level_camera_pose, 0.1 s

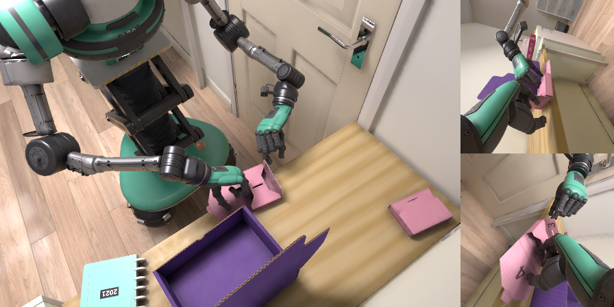R -49 777 370, 27 87 -40, 83 0 56, 28, tips 15 18 124, 14 77 125, 6 43 74, -10 41 66, -21 39 60. L 57 752 483, 19 74 -65, 78 29 56, 15, tips 15 -25 124, 15 -67 125, 6 -43 75, -9 -40 66, -22 -39 59. Base. Camera 792, -7 83 55, 100 9 0
R488694342527587460583500556028t500500500i500500500m500500500r500500500l500500500 L514688371519574435578529556015t500500500i500500500m500500500r500500500l500500500 B500500500

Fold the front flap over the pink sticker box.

R487696343526588460583501556032t502498500i502504500 L509687367511576436575536556016i499497500m500499500l501501500
